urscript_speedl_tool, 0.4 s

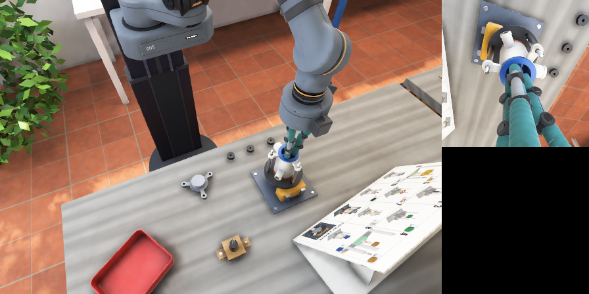R 158 575 394, -1 100 0, -99 -1 12, 9. Base. Camera 1581, -3 81 58, 100 4 0

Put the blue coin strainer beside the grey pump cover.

speedl(in_tool([0.000, 0.000, -0.008, 0.00, 0.00, 0.00]), a=5)
rq_move(254)
set_base([0.000, 0.000, 0.000])
